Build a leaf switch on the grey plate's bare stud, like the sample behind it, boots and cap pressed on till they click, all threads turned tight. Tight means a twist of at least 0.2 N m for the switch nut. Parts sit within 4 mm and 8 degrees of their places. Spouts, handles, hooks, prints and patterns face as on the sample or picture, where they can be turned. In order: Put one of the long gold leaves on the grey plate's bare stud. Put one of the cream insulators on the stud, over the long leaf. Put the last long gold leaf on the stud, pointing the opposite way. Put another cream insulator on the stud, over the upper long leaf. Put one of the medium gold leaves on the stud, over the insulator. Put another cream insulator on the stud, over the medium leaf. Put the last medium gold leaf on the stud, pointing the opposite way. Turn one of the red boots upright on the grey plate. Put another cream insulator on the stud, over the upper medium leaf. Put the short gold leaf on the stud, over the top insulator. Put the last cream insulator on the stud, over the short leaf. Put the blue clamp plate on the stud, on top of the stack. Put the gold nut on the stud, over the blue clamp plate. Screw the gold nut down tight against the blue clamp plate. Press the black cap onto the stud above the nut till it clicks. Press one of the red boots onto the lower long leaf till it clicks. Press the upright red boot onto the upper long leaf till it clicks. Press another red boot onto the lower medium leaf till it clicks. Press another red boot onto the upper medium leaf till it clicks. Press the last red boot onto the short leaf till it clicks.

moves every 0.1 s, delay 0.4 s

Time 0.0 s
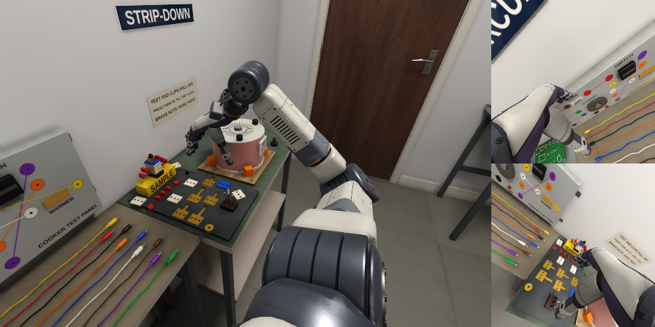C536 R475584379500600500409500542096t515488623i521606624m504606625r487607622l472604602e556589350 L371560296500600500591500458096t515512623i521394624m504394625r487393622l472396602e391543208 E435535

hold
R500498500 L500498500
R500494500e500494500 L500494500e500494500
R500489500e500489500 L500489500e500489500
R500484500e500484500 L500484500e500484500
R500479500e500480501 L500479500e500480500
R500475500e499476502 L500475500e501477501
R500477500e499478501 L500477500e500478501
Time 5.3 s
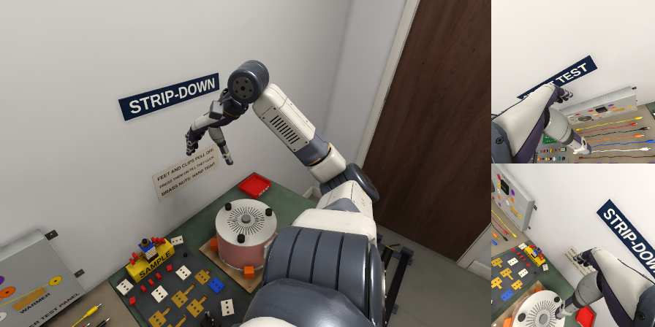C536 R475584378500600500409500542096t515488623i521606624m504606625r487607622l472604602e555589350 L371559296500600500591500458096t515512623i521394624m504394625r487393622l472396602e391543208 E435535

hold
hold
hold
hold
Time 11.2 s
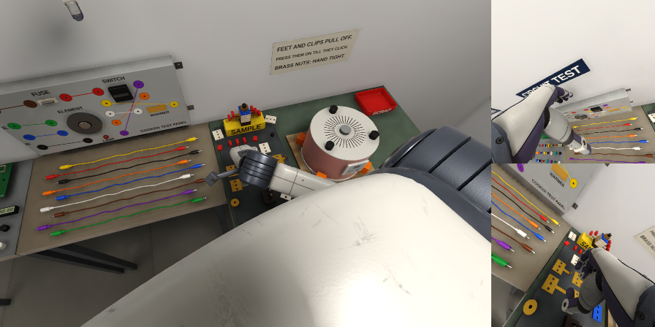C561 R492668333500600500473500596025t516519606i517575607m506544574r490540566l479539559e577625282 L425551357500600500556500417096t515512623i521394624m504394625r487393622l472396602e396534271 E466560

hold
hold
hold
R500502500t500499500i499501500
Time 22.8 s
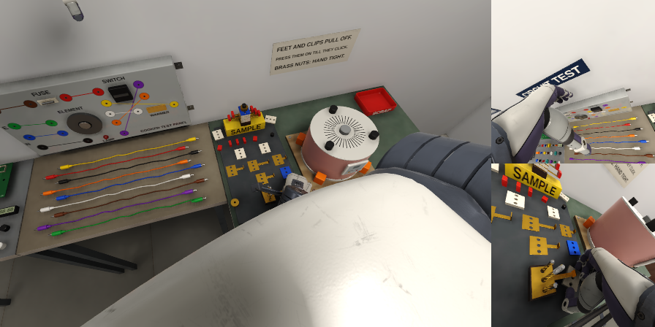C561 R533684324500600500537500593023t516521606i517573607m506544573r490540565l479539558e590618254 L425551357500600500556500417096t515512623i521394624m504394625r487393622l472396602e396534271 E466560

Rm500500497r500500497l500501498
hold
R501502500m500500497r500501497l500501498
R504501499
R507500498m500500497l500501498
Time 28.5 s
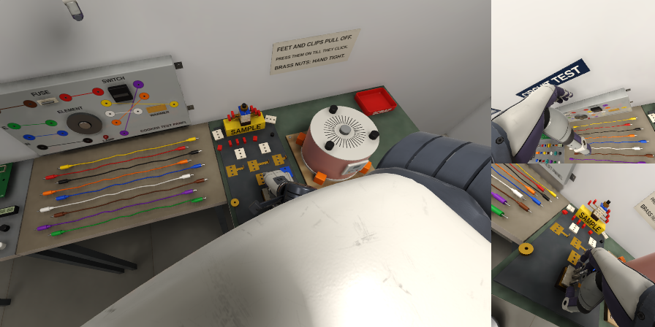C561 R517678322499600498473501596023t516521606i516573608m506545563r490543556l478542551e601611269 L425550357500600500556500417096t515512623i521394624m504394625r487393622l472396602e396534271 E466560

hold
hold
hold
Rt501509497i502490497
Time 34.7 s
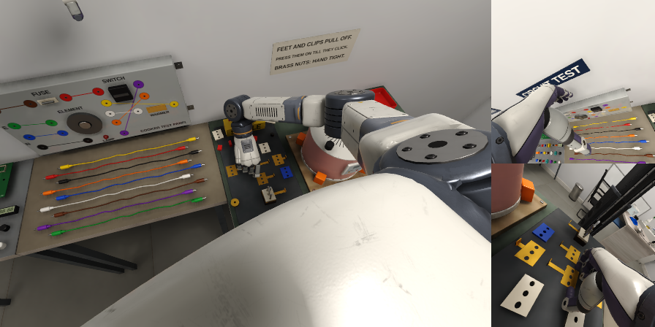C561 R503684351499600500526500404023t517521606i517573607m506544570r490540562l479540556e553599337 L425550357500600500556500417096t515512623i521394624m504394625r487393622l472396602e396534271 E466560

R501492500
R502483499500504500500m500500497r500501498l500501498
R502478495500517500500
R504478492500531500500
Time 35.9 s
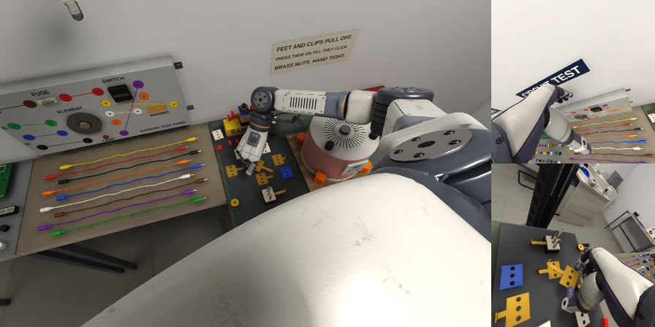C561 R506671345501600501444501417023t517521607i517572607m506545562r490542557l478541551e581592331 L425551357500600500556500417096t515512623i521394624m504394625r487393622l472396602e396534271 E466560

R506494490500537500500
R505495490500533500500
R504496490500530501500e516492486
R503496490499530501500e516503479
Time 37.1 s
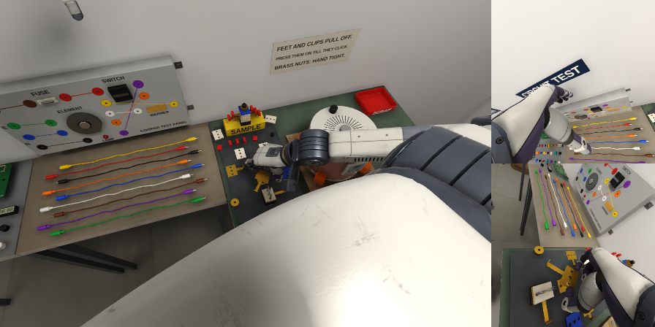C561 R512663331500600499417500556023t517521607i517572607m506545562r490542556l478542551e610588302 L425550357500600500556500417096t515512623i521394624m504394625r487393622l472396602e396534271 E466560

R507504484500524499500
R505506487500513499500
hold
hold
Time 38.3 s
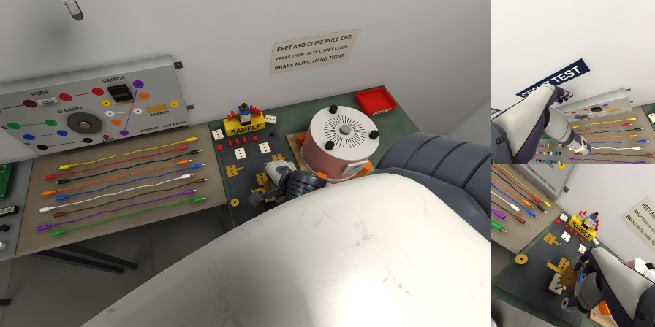C561 R518663322498600498474501596023t517521607i517572607m506545562r490542556l478542551e603608268 L425550357500600500556500417096t515512623i521394624m504394625r487393622l472396602e397534271 E466560

R500505500
R500505500
R500506500
R500506500
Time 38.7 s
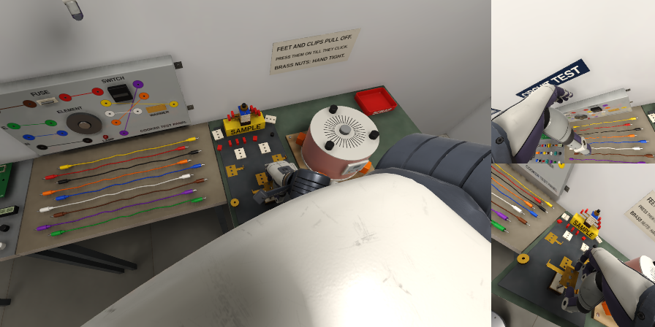C561 R518665322495600496473503596023t516521607i517573607m506545562r490543556l478542551e604607268 L425550357500600500556500417096t515512623i521394624m504394625r487393622l472396602e396534271 E466560

R500505500
R500505500
R500505500
R500505500
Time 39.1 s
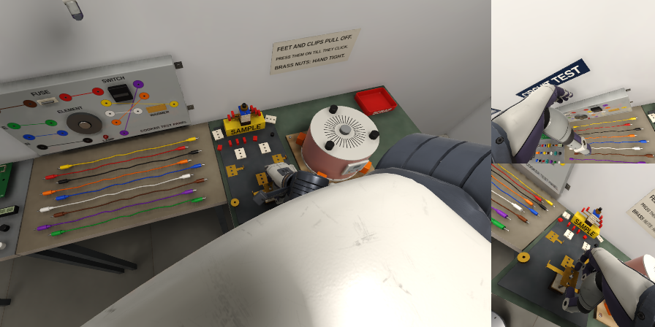C561 R518667322495600496473503596023t516521607i517573607m506545562r490543556l478542551e604608267 L425550357500600500556500417096t515512623i521394624m504394625r487393622l472396602e396534271 E466560

R500506500
R500506500
R501506500
R501505500e500499501
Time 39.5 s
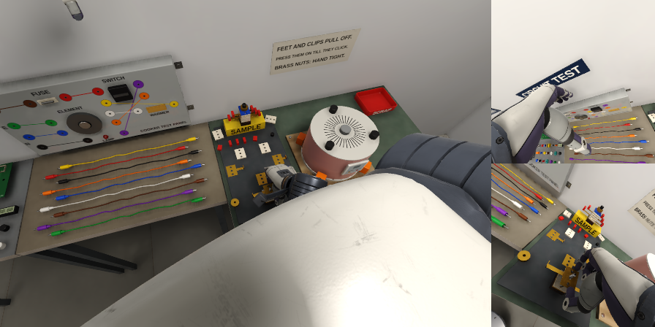C561 R518670322495600496473503596023t516521607i517573608m506545562r490543556l478542551e603608267 L425550357500600500556500417096t515512623i521394624m504394625r487393622l472396602e396534271 E466560

R501506500e500499501
R500506500
R500505500
R500505500
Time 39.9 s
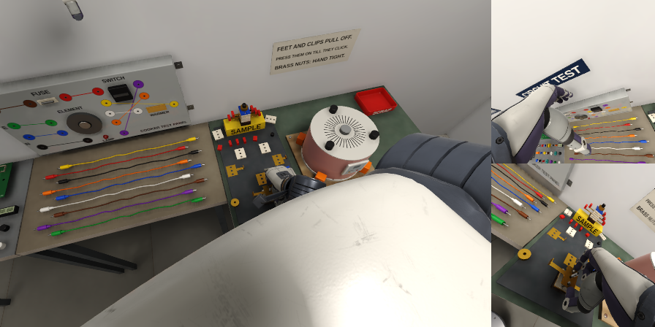C561 R518672322495600496473503596023t516521607i517573608m506545562r490543556l478542551e603609267 L425550357500600500556500417096t515512623i521394624m504394625r487393622l472396602e396534271 E466560

R500506500
R500506500
R500505500t501514495
R500505500
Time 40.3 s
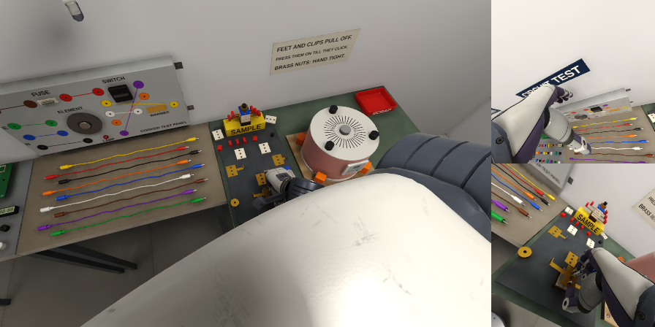C561 R518675322495600496473503596023t516521607i517573608m506545562r490543556l478542551e602609266 L425551357500600500556500417096t515512623i521394624m504394625r487393622l472396602e396534271 E466560

R501505500
R500505500
R500504500
hold
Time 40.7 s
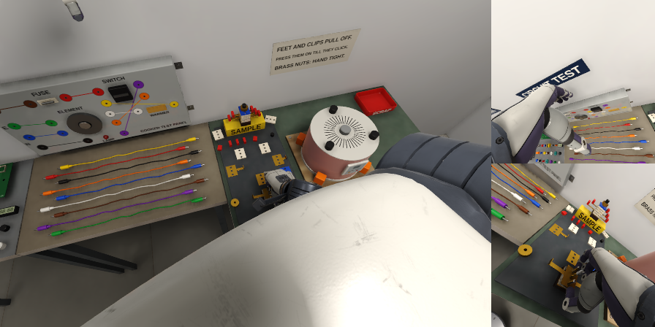C561 R518677322495600496473503596023t516521607i517573608m506545562r490543556l478542551e601610266 L425551357500600500556500417096t515512623i521394624m504394625r487393622l472396602e396534271 E466560

hold
Rt500508498i501492498
R500502500t500501500i500499500
Rt500498500i500502500
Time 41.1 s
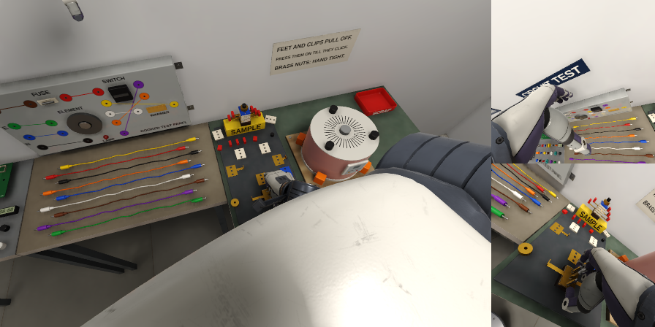C561 R518678322495600496473503596023t516521607i517572607m506545562r490543556l478542551e601610265 L425551357500600500556500417096t515512623i521394624m504394625r487393622l472396602e396534271 E466560

Rt500497500i500503500
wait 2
R500498500i499502501
R500491501i499502501
R500481501m500499502r500499502l500500502
R501470500m500499506r500499504e509491507
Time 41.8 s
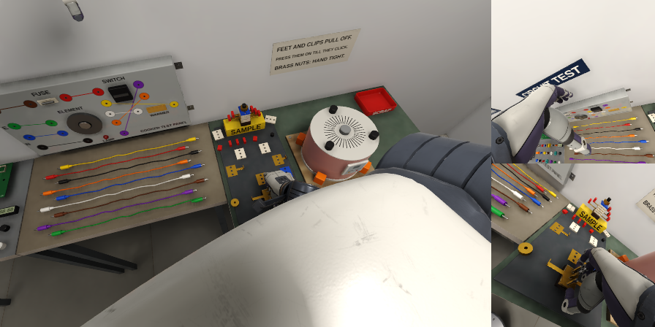C561 R518679322495600496473503596027t516518607i517574607m506545562r490543556l478542551e601610265 L425551357500600500556500417096t515512623i521394624m504394625r487393622l472396602e396534271 E466560

R500461503t500501500i500499500l501498505e510490512
R500457511501500500500m500500506r500499506l500499503e508492519
R499469524t500501499m500500506r500500504l501497504e502497526
R498495538501500499500m500500505r500501503l501499503e494504530
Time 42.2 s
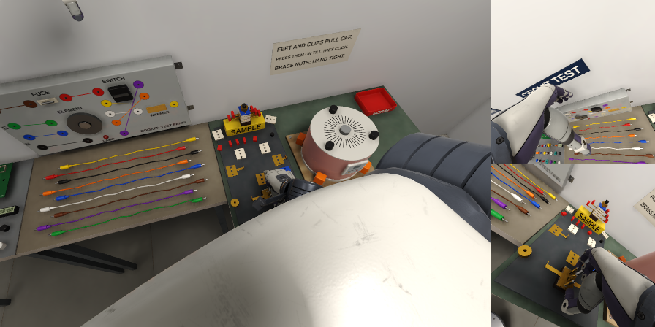C561 R518673322495600496473503596027t516518607i516576608m506544564r490542557l478542552e603608267 L425551357500600500556500417096t515512623i521394624m504394625r487393622l472396602e396534271 E466560

R498516548501500498500r500500502
R498524551501500498500l500500502
R498526550502500498500m500500501
R498526549r500499501l500500501
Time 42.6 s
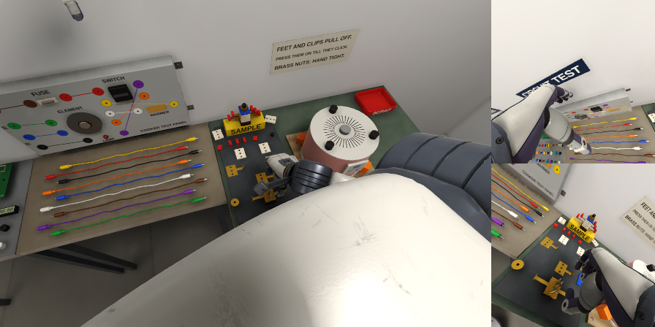C561 R518658329495600497473502596026t516519607i516575608m506544572r490541563l478539557e604607277 L425550357500600500556500417096t515512623i521394624m504394625r487393622l472396602e396534271 E466560

R498524546502501499500
R499522542r500499501
R499520534501500499500
R499515523
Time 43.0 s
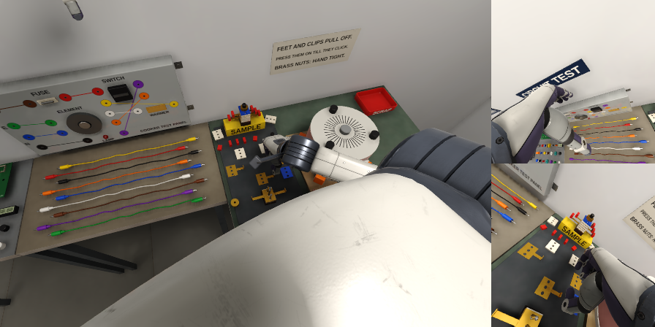C561 R517670353498600499473501596026t516519606i516575608m506544574r490541565l478539559e596612288 L425550357500600500556500417096t515512623i521394624m504394625r487393622l472396602e396534271 E466560

R499509512
R500504504
hold
hold
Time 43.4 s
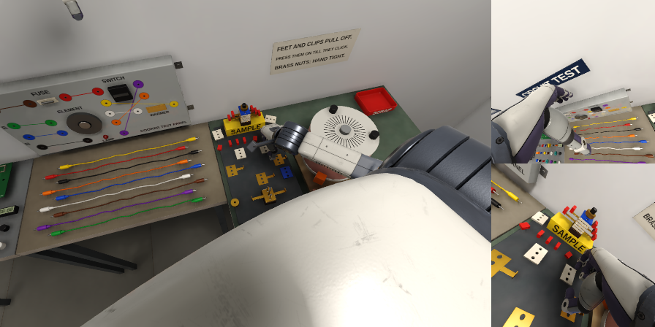C561 R517678367500600500473500596026t516519606i516575608m506544574r490540566l478539559e589615295 L425550357500600500556500417096t515512623i521394624m504394625r487393622l472396602e396534271 E466560

hold
R500502500
R499505500
R499508499500500499500
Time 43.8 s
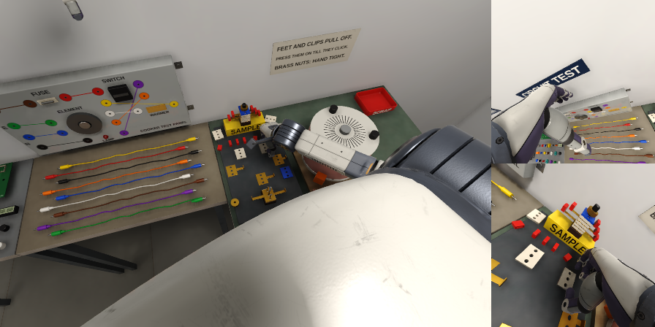C561 R517680370500600500473500596026t516519606i516575608m506544574r490540566l478539559e588615296 L425550357500600500556500417096t515512623i521394624m504394625r487393622l472396602e396534271 E466560

R500510500
R500509500
R500505500
R500503500
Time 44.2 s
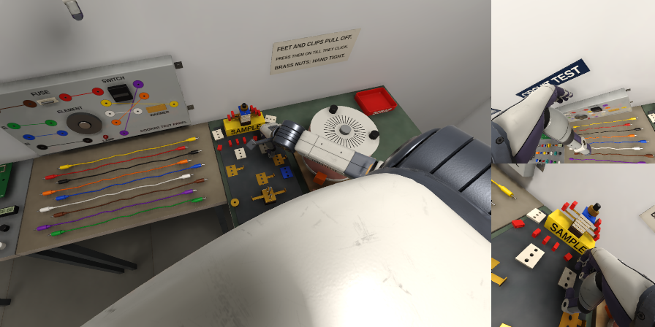C561 R516681369500600500473500596026t516519606i516575608m506544574r490540566l478539559e587616295 L425550357500600500556500417096t515512623i521394624m504394625r487393622l472396602e396534271 E466560

R500502500
R500502499t501504500i501495500
hold
R500503499t500499500i500500501
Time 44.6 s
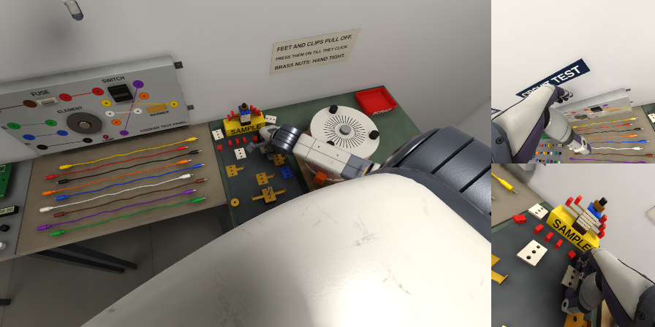C561 R516684369500600500473500596026t516519606i516575608m506544574r490540566l478539559e586617295 L425550357500600500556500417096t515512623i521394624m504394625r487393622l472396602e396534271 E466560

R500503499t500503499i501496499m500500499r500500499l501500499
R500502499t500509498i501491497m500500497r500500497l501500497
Rt501514496i502487495
Rt501513497m500500497r500500497l501500497
Rt501515496i502486495m500500497r500500497l501501497
Rm500500497
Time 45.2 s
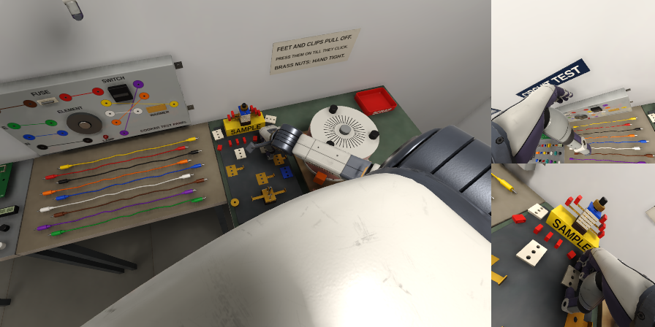C561 R516684370500600501474500596023t517520606i517573607m506544573r490540564l479539558e586617295 L425550357500600500556500417096t515512623i521394624m504394625r487393622l472396602e396534271 E466560

Rm500500497r500500497l500500498
Rm500500497r500501497l500500498
R500498498
R500491494m500500497r500501498l500501498
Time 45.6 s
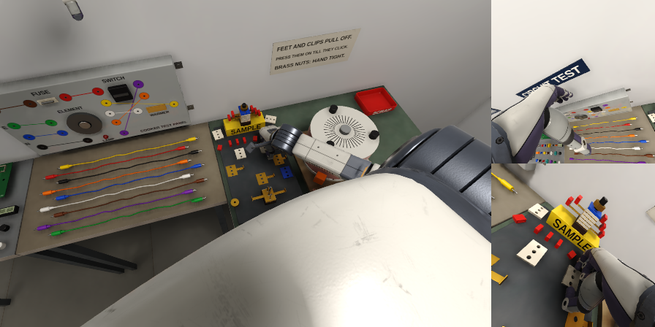C561 R516684370500600500473500596023t516521606i517573607m506544569r490540561l479540555e586617295 L425550357500600500556500417096t515512623i521394624m504394625r487393622l472396602e396534271 E466560

R501483486
R501477472
R501475458m500501498r499501499l500501499
R501475450
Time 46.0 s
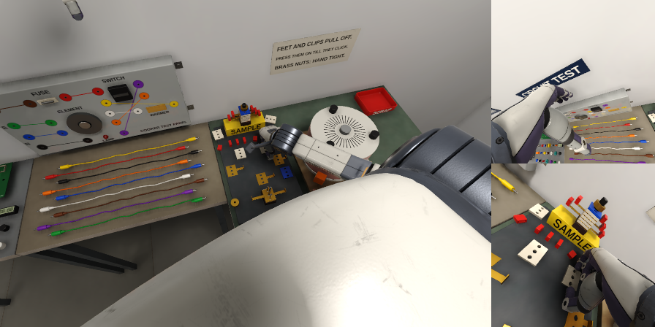C561 R516683368500600500474500596023t516521607i517573607m506544566r490541558l479540552e587617294 L425550357500600500556500417096t515512623i521394624m504394625r487393622l472396602e396534271 E466560

R501475446
R501476445r500502499l500501500
R501478447e515490471
R501481451e513490473
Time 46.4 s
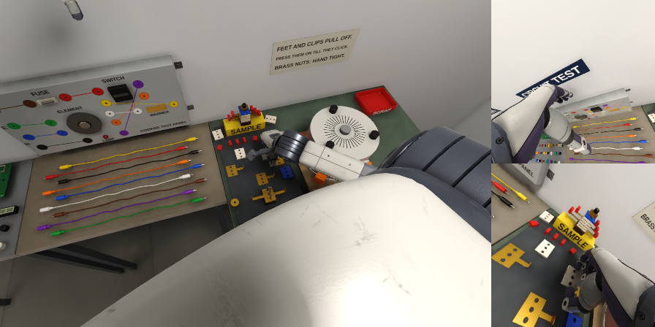C561 R517672352500600501474500596023t516521607i517573607m506545563r490541556l478541551e594614286 L425550357500600500556500417096t515512623i521394624m504394625r487393622l472396602e396534271 E466560

R501488461e508494476
R500498473e504498481
R500504485
R500504494
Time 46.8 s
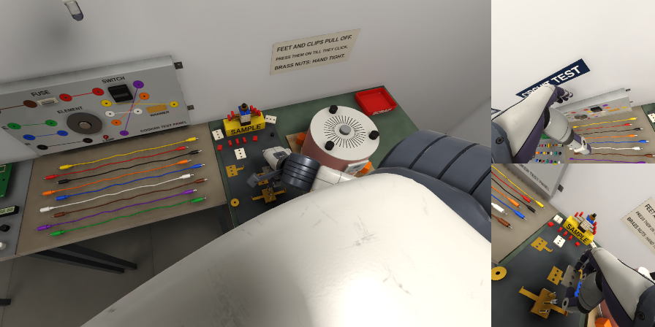C561 R517663330500600501474499596023t516521607i517573607m506545563r490543556l478542551e601610273 L425551357500600500556500417096t515512623i521394624m504394625r487393622l472396602e396534271 E466560

hold
hold
hold
R500500501499500501500
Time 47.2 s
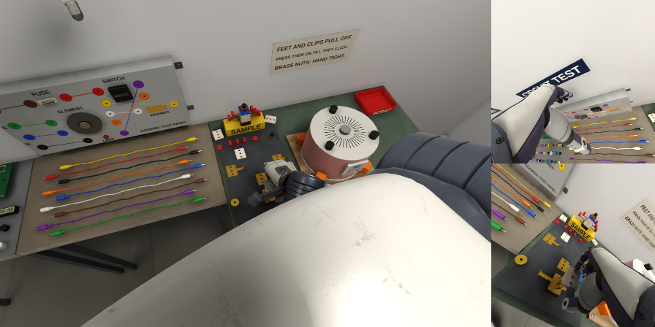C561 R518663322501600500474500596023t516521607i517573607m506545563r490543556l478542551e602610267 L425551357500600500556500417096t515512623i521394624m504394625r487393622l472396602e396534271 E466560

R500501501498500503500
R500503501498500503500
R500505501499500502500
R500505500
R500505500
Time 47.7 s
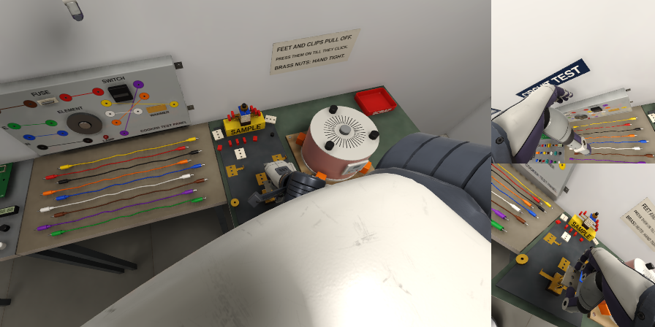C561 R517663322498600499474501596023t516521607i517573607m506545563r490543556l478542551e602609267 L425551357500600500556500417096t515512623i521394624m504394625r487393622l472396602e396534271 E466560

R500506500
R499506500
R500506500
R500506500
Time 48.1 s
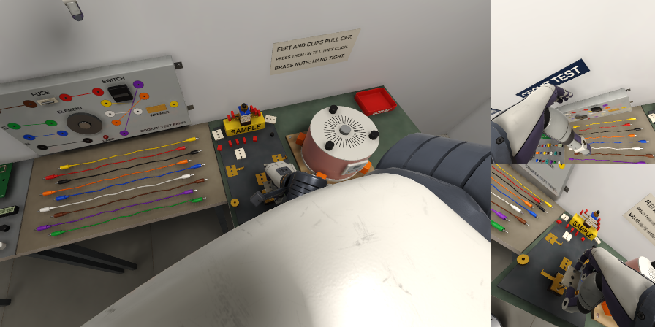C561 R517666322497600498474501596023t516521607i517573607m506545563r490543556l478542551e603609267 L425551357500600500556500417096t515512623i521394624m504394625r487393622l472396602e396534271 E466560

R500506500
R500505500
R500505500
R500506500
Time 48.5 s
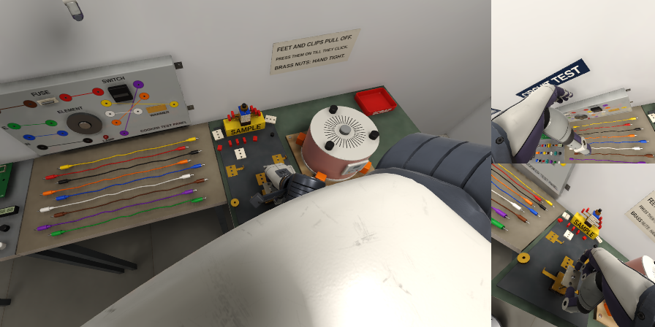C561 R517668322497600498474501596023t516521607i517573607m506545563r490543556l478542551e602609266 L425551357500600500556500417096t515512623i521394624m504394625r487393622l472396602e396534271 E466560

R500506500
R500505500
R500505500
R500506500
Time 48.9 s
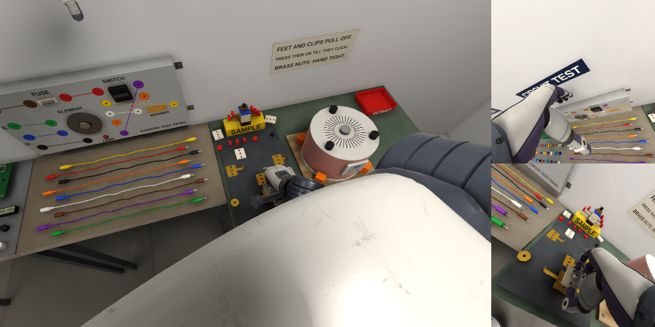C561 R517670322497600498474501596023t516521607i517573607m506545563r490543556l478542551e601610266 L425551357500600500556500417096t515512623i521394624m504394625r487393622l472396602e396534271 E466560

R500506500
R500506500
R500506500
R500506500
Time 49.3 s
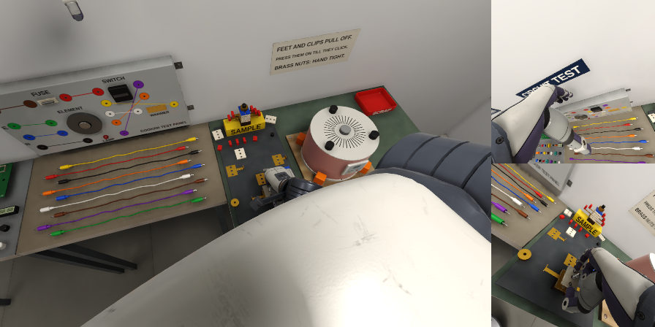C561 R517673322497600498473501596023t516521607i517573607m506545563r490543556l478542551e601610265 L425551357500600500556500417096t515512623i521394624m504394625r487393622l472396602e396534271 E466560

R500505500
R500505500
R500506500
R500506500
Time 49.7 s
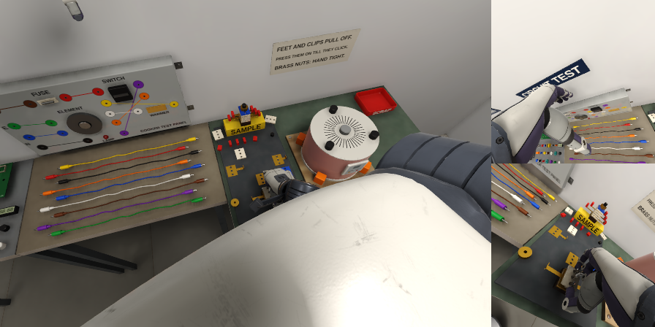C561 R517676322497600498473501596023t516521607i517573607m506545563r490543556l478542551e600611264 L425551357500600500556500417096t515512623i521394624m504394625r487393622l472396602e396534271 E466560

R500504500
R500502500
Re501499504
hold
